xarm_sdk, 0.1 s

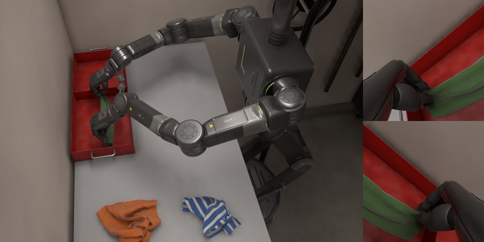R 645 -222 87, 8 1 -100, 99 6 8, 0, tips 16 41 125, 22 53 126, 2 49 125, -13 47 121, -27 49 109. L 647 -21 89, 9 -1 -100, -99 8 -9, 0, tips 16 -39 125, 22 -52 126, 4 -49 126, -13 -47 122, -28 -49 109. Base. Camera 488 869 1234, -12 -61 -79, -98 18 0
right.set_servo_cartesian([644.7, -221.7, 87.4, 175.4, -0.1, 93.7])
right.set_gripper_position(0)
right.move_thumb(15.7, 40.7, 124.9)
right.move_index(22.0, 53.0, 126.5)
right.move_middle(2.4, 48.7, 124.6)
right.move_ring(-12.9, 47.3, 121.3)
right.move_little(-27.1, 48.9, 109.5)
left.set_servo_cartesian([647.1, -20.7, 88.8, -174.9, -0.3, -94.5])
left.set_gripper_position(0)
left.move_thumb(15.5, -38.7, 125.3)
left.move_index(21.6, -52.1, 126.2)
left.move_middle(4.1, -49.5, 126.3)
left.move_ring(-12.9, -46.8, 121.9)
left.move_little(-27.5, -49.0, 109.4)
base.move(0.0, 0.0, 0.0)

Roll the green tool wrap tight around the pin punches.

right.set_servo_cartesian([654.6, -221.0, 79.9, 174.4, -0.4, 93.7])
right.move_thumb(20.7, 82.5, 99.5)
right.move_index(18.1, 25.8, 112.7)
right.move_middle(4.9, 38.6, 118.9)
right.move_ring(-12.9, 47.2, 121.3)
right.move_little(-27.5, 49.3, 109.5)
left.set_servo_cartesian([656.8, -21.3, 80.5, -174.0, -0.4, -94.5])
left.move_thumb(21.1, -82.3, 99.9)
left.move_index(18.6, -26.1, 113.2)
left.move_middle(5.4, -36.0, 118.7)
left.move_ring(-12.9, -46.7, 121.9)
left.move_little(-27.2, -49.1, 109.4)
